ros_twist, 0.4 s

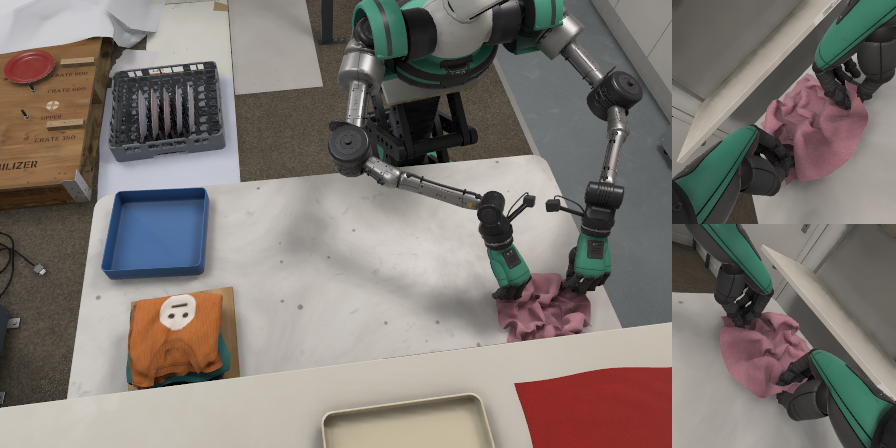R 682 -73 30, 3 1 -100, 96 26 3, 0, tips 15 47 121, 21 58 126, 4 55 123, -12 53 122, -28 55 109. L 711 76 29, 3 -1 -100, -93 37 -3, 0, tips 15 -53 118, 23 -56 124, 4 -56 123, -12 -54 122, -28 -56 109. Base. Camera 1049 -610 1093, -51 17 -85, 29 96 2

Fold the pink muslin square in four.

right_twist: {linear: {x: -0.015, y: -0.019, z: 0.050}, angular: {x: 0.00, y: -0.01, z: -0.01}}
right_gripper: {position: 0.000}
right_thumb: {thumb_x: 0.000, thumb_y: 0.003, thumb_z: -0.002}
right_index: {index_x: 0.002, index_y: -0.003, index_z: -0.002}
right_middle: {middle_x: 0.000, middle_y: 0.000, middle_z: 0.000}
right_ring: {ring_x: 0.000, ring_y: -0.002, ring_z: 0.000}
right_little: {little_x: 0.000, little_y: -0.003, little_z: 0.000}
left_twist: {linear: {x: -0.009, y: 0.010, z: 0.049}, angular: {x: -0.02, y: -0.03, z: 0.00}}
left_gripper: {position: 0.000}
left_thumb: {thumb_x: 0.000, thumb_y: 0.000, thumb_z: 0.000}
left_index: {index_x: 0.000, index_y: 0.000, index_z: 0.000}
left_middle: {middle_x: 0.000, middle_y: 0.000, middle_z: 0.000}
left_ring: {ring_x: 0.000, ring_y: 0.002, ring_z: 0.000}
left_little: {little_x: 0.000, little_y: 0.000, little_z: 0.000}
cmd_vel: {linear: {x: 0.000, y: 0.000}, angular: {z: 0.000}}
